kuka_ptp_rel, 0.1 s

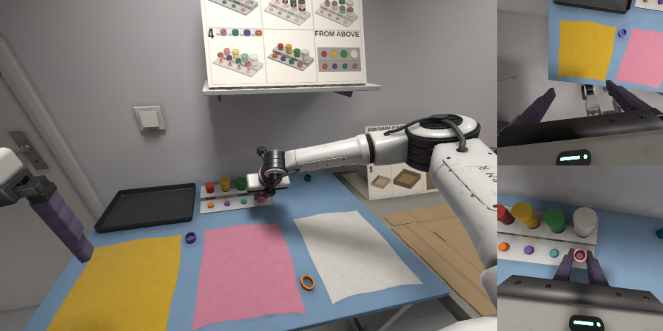R joints 101 47 -119 98 -117 58 78, 601 -298 30, 49 -14 -86, -27 -96 0, 31. L joints 123 45 -98 107 -63 98 -117, 397 189 241, 0 0 -100, 0 -100 0, 128. Torso joints 299. Base. Head -25 32. Camera 149 -37 490, 77 -36 -53, -42 -91 0

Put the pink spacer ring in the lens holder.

R: PTP_REL {A1 -0.04, A2 -0.02, A3 0.00, A4 -0.05, A5 -0.01, A6 -0.03, A7 -0.01}
R: GRIP(0.4)
